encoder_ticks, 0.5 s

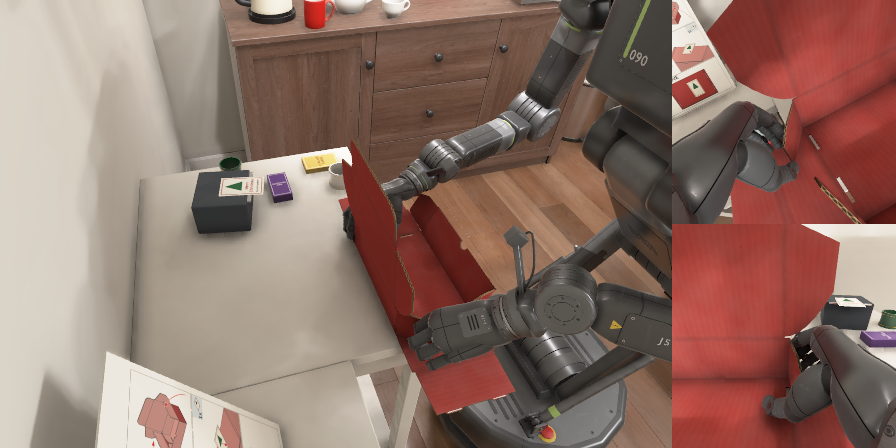R joints 0 12 -20 97 0 -24 53, 495 -87 807, 45 56 -70, 89 -29 34, 55, tips 18 13 124, 21 86 126, 4 80 125, -12 78 121, -27 80 109. L joints 31 48 -55 104 33 -43 55, 470 164 817, 3 -34 -94, -99 9 -7, 25, tips 15 -28 124, 21 -67 126, 4 -68 125, -12 -66 122, -28 -68 109. Torso joints 343. Base. Camera 736 518 1444, -20 -71 -68, -96 27 0
2051,2181,1820,3156,2053,1779,2657,55,18,13,124,21,86,126,4,80,125,-12,78,121,-27,80,109,2401,2596,1419,3228,2424,1563,2679,25,15,-28,124,21,-67,126,4,-68,125,-12,-66,122,-28,-68,109,343,0,0,2048

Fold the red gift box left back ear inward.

2050,2180,1820,3152,2050,1783,2655,57,15,11,124,21,85,126,4,80,125,-12,78,121,-27,80,109,2288,2496,1469,3283,2126,1523,2817,6,16,-39,122,21,-58,124,4,-64,125,-12,-64,122,-28,-66,109,343,0,0,2048
